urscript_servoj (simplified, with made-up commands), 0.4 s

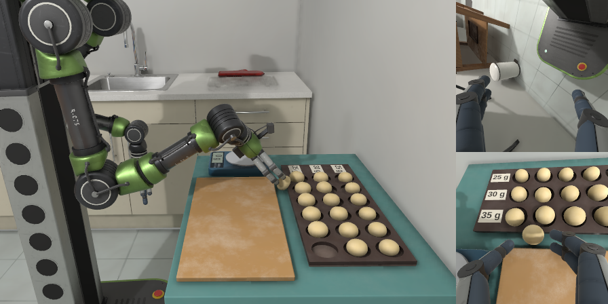R joints -4 -1 121 39 -81 85, 565 -119 907, 64 2 -77, 3 -100 0, 57, tips 0 -38 146, 12 36 147, -12 36 147. L joints -4 -52 126 0 -74 -71, 147 129 713, 16 -63 -76, -19 74 -65, 126, tips 0 75 145, 12 -74 147, -12 -74 147. Torso joints 577. Base. Camera 383 -1051 1351, 5 93 -38, 100 -6 -2
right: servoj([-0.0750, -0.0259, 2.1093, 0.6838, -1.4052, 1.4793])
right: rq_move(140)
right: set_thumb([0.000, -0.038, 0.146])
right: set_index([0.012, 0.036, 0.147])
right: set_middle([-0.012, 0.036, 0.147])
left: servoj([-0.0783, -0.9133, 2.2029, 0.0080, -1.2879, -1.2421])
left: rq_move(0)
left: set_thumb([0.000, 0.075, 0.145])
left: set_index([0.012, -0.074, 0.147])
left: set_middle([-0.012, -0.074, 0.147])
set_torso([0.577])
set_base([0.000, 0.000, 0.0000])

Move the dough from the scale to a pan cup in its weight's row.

right: servoj([-0.0717, -0.0055, 2.0038, 0.6966, -1.3413, 1.4214])
right: rq_move(165)
right: set_thumb([0.000, -0.031, 0.145])
right: set_index([0.012, 0.031, 0.146])
right: set_middle([-0.012, 0.030, 0.146])
set_base([0.000, 0.000, 0.0001])
